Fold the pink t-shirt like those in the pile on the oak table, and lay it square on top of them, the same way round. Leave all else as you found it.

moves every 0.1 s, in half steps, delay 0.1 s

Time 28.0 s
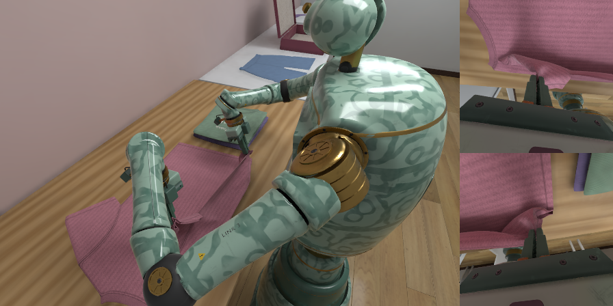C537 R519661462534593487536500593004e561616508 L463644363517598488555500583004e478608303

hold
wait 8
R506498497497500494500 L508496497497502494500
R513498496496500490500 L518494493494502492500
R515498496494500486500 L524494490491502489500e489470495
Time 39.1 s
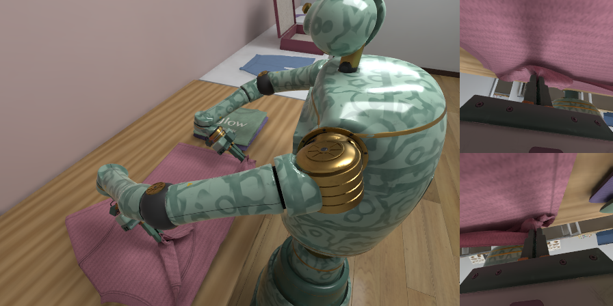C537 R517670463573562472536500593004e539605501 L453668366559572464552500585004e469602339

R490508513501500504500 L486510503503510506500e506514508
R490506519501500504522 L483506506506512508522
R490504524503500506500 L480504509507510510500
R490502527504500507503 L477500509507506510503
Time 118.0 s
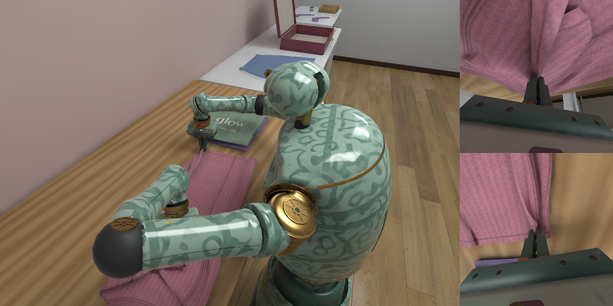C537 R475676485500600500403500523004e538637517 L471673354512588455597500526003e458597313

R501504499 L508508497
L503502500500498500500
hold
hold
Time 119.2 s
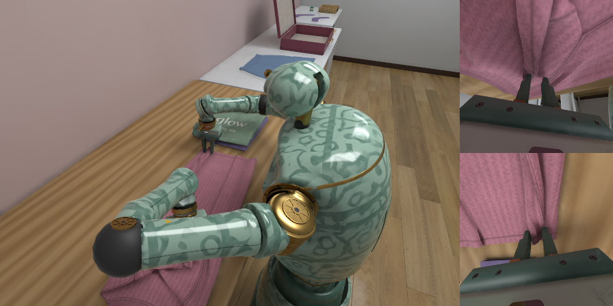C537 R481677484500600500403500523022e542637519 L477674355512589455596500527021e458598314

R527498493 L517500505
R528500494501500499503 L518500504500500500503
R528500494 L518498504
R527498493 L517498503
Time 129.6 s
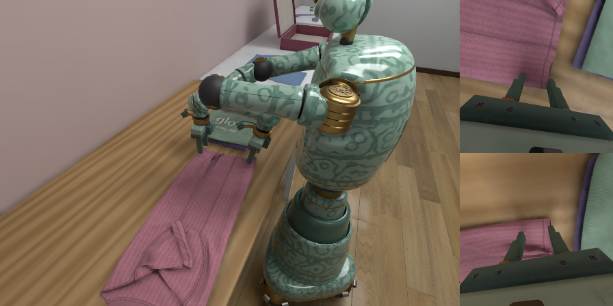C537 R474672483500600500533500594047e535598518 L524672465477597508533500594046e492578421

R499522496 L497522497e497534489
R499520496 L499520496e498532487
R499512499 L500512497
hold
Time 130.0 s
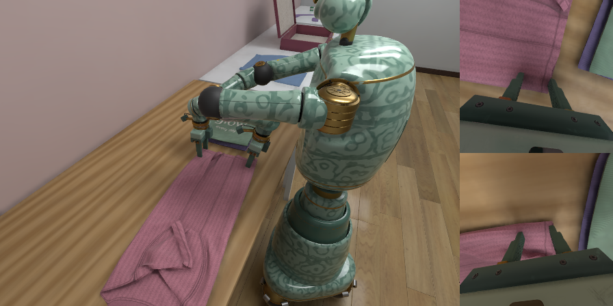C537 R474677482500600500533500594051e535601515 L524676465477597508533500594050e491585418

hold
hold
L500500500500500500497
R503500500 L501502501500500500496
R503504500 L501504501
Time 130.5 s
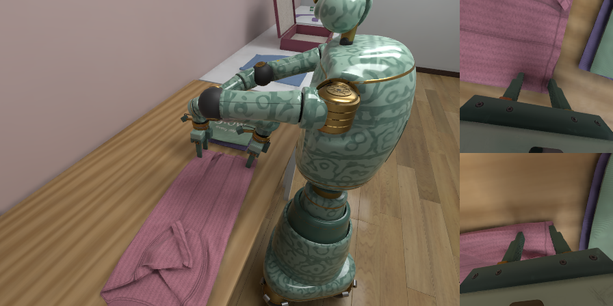C537 R474677482500600500533500594051e535601514 L523676465477597508533500594047e491586418

R500504500 L500504500500500500503
R500504500 L501504499
R501504499 L501504499
R500504500 L500504500
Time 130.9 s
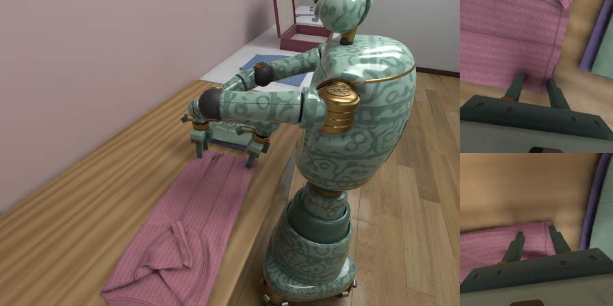C537 R474678482500600500533500594051e535602514 L524677465477597508533500594046e491587418

R500504500 L500504500
L500504500
hold
hold
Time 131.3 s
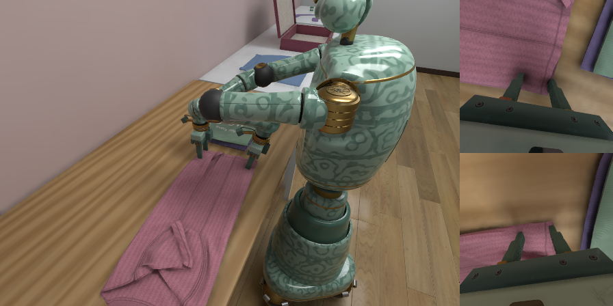C537 R474678482500600500533500594051e536602513 L524678465477597508533500594049e491587418

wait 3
R500504500 L500502500
L500504500
hold
R501504499499500501492 L500502497500500500493
R500504497 L499504496
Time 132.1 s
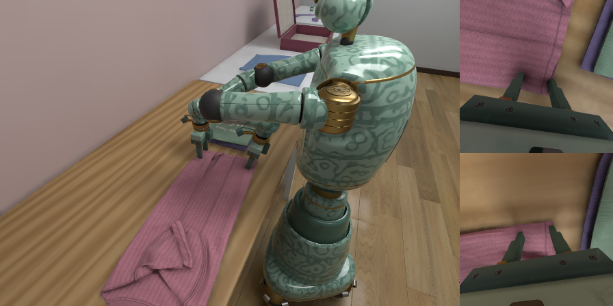C537 R474678482500600500533500594051e536602513 L524678465477597508533501594049e491588418

R499504496500500500492 L499504496501500499494
R498504493 L500504494
R498504493500500500494 L498504493500500500493
R498506493 L498504493
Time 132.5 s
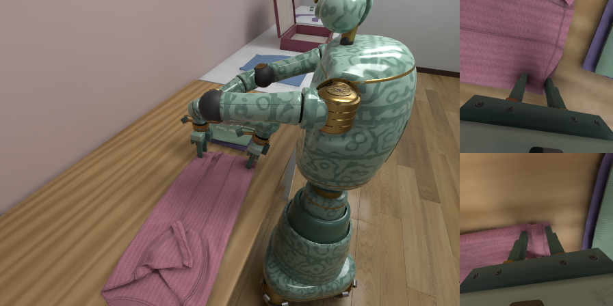C537 R474678481500600500533500594036e536602512 L523678464477597508533500594036e491588417

R498504493500500500493 L497504494500500500494
R498504493 L496504493
R498506493500500500493 L497504494501500499493
R500504492 L498504493
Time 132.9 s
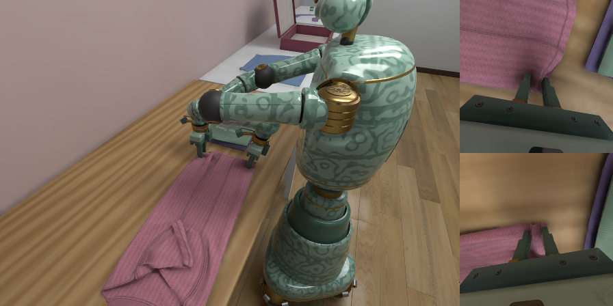C537 R473678480500600500533500594024e536602510 L523678463477597508534501594024e491587416

R500504492499500499493 L498504493500500500494
R498506493 L498504493
R498506493499500501495 L497504494500500500494
R500504492 L497504492
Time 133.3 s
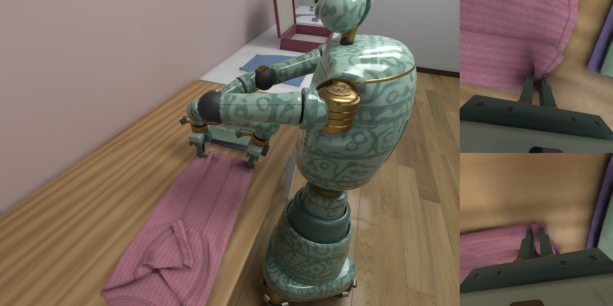C537 R473678479500600500533500594013e536603507 L523678462477597508534501594013e491587415

R500504494500500500495
R500504494500500500495
L499504496
hold
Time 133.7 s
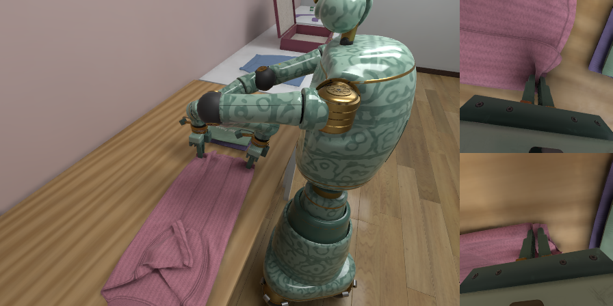C537 R473678478500600500533500594008e536603506 L522678461477597508534500594008e490587414

R501506499499500499500
hold
R501504499
hold
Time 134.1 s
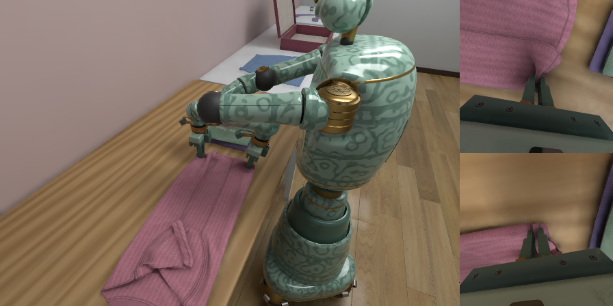C537 R473678478500600500533500594008e536603505 L522678461477597508534500594008e490587414

hold
hold
L499506499
hold
L499504499
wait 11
R501506499
hold
R501504499
hold
hold
hold
hold
hold
hold
hold
R501506499
hold
R501504499
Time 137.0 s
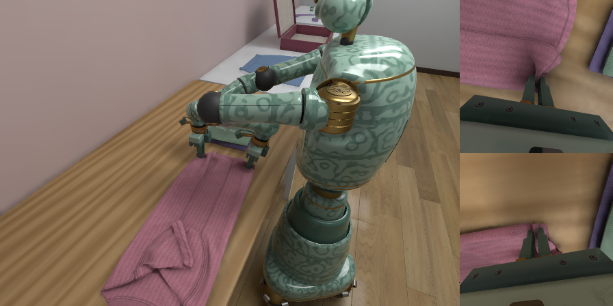C537 R473678478500600500533500594008e536603506 L522678461477597508534500594008e490587414

hold
hold
hold
hold
hold
R501506499
hold
R501504499
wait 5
R501506499
hold
hold
hold
R500500500 L499498499e498506493
R500494500 L500492500e498506490
R500488503 L501488501e500508489
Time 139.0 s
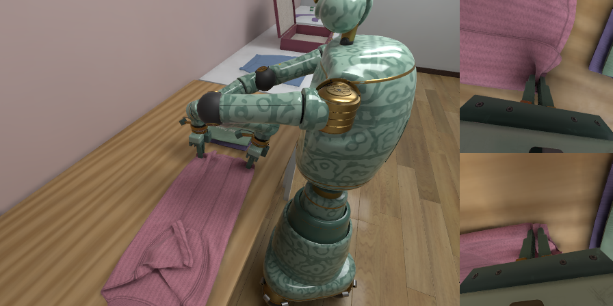C537 R473678478500600500533500594008e536603506 L522678461477597508534500594007e490588413

R501484504 L501486501500498500500e500504489
R503484503 L504484501
R500484503 L503484503
R499484504 L501484501
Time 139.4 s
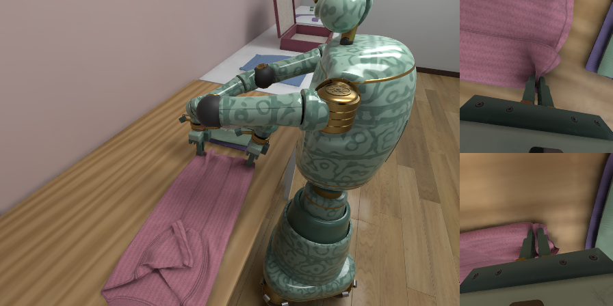C537 R473675479500600500533500594008e536601509 L523675461477597508533500595007e490588412

R500486503 L501488501
L501492501501500499500
hold
L500500500500500500500
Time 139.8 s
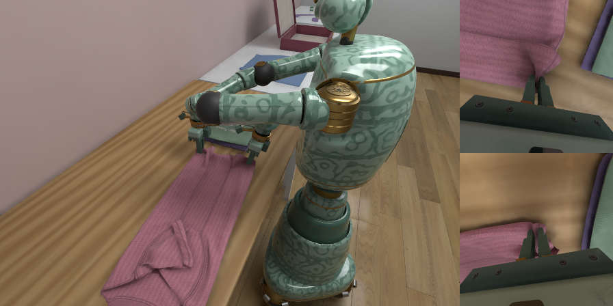C537 R472673479500600500533500594008e535599511 L523673461477597508533500594007e490586411

hold
hold
hold
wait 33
R500488503 L501488501
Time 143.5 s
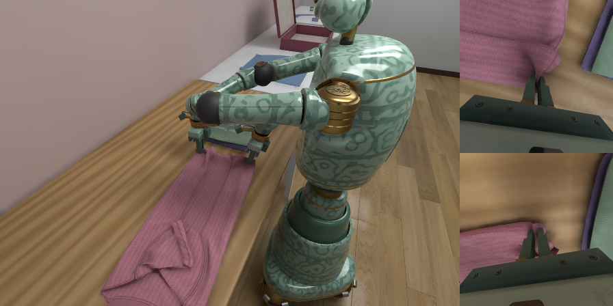C537 R472673479500600500533500594008e535600511 L523673461477597508533500594007e490586411

R502476507 L500476506500502500500
R502464513501502501500 L500466511
R502458516 L500460514500502500500
R500454520500502500500 L499456516500504500500
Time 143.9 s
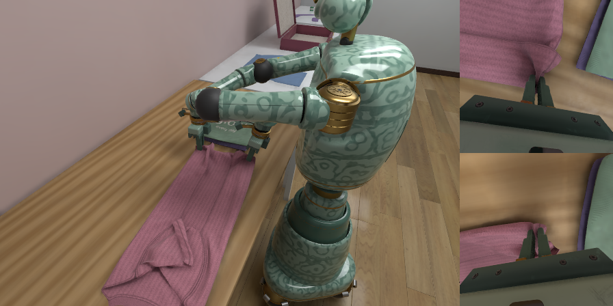C537 R472668481499600500534500594008e534597515 L523669463478597508534500594007e490582412

R500454520500504500500 L499456516499504501500
R499454521 L497456517
R500456523501502501500 L497456520500504500500
R500456525501502501500 L497456523
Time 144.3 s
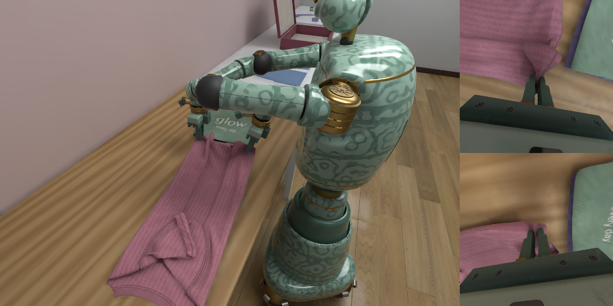C537 R472659485499600501536500593008e534591522 L522659466477597508536500593007e490574414

R499458527 L497458523499502499500
R498458528500504500500 L497460523499502499500
R498458528 L498460525
R499460530501502501500 L496460527500502497500
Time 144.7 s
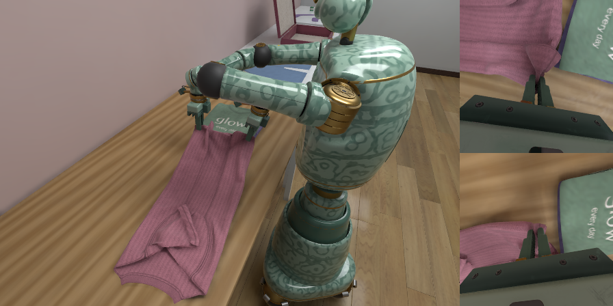C537 R471649491497600501538500593008e534586528 L521650471478597508538500593007e492567415

R499460533501502501500 L495460528
R499462535501502501500 L495462528499504499500
R498462537e506474525 L496462530
R498464534500502500500e506474520 L496464530500502500500
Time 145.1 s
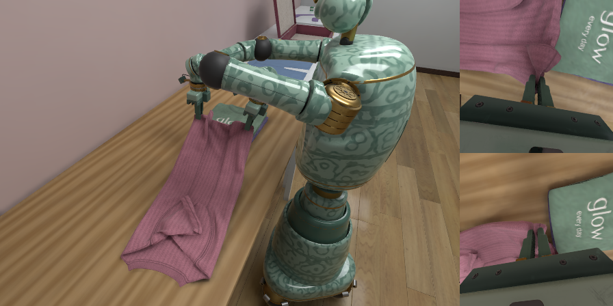C537 R471641498496600502539500592008e535581534 L520641477480598508540500592007e493561417

R498466534501504501500 L496468530501502499500
R498472528 L496474524
R499482521 L499480518499502499500
R500490511 L499488510
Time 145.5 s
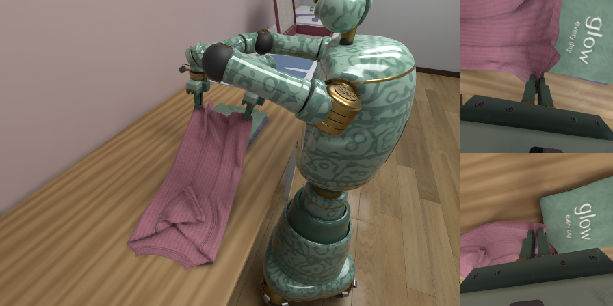C537 R470634505495600503541500591008e536576538 L519634483481598509541500591007e495557420

L500496503500500500500
R500498500
hold
hold
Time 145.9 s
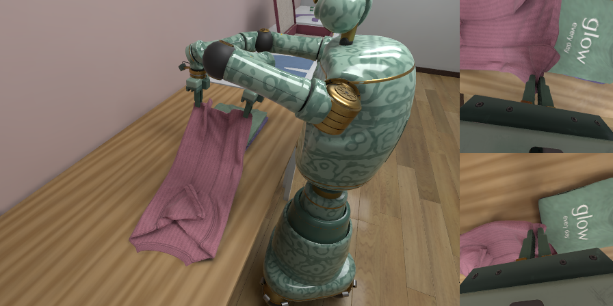C537 R470633506496600503541499591008e537576539 L519633485481598508541500591007e495556420

hold
hold
B501498500
B505491500
B510483500
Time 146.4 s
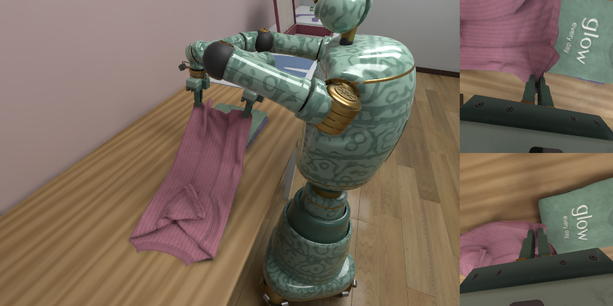C537 R470633507496600503541499591008e537576539 L519633485481598509541500591007e495556421

B515476500
B518471500
B519469500
B518470500
